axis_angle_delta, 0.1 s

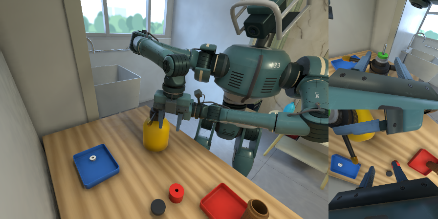R 422 -267 219, 1 0 -100, -17 99 0, 49. L 296 -332 228, 8 -100 0, -100 -8 0, 66. Base. Camera 851 -161 534, -83 -25 -50, -33 94 7

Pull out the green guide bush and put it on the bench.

right position: -3.8 -2.8 2.7; rotation: -0.26 0.36 -0.90 1.2
left position: 0.0 0.0 0.0
base: 0.0 0.0 0.0
